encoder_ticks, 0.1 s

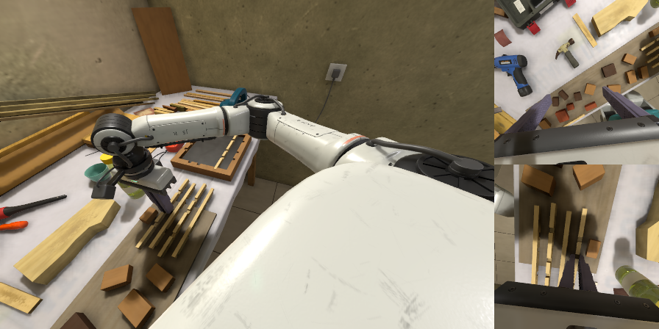R joints 78 23 -80 92 -101 96 -49, 472 -80 24, 0 0 -100, 90 44 0, 9. L joints 117 74 -84 120 113 -112 51, 330 330 226, 0 0 -100, 0 -100 0, 128. Torso joints 359. Base. Camera 125 -59 460, 48 -51 -71, -73 -68 0
2937,2313,1142,3090,901,3141,1490,9,3374,2888,1088,3415,3337,771,2631,128,359,0,0,2048

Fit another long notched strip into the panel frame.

2942,2312,1144,3091,905,3146,1491,0,3374,2888,1088,3415,3336,771,2631,128,359,0,0,2048
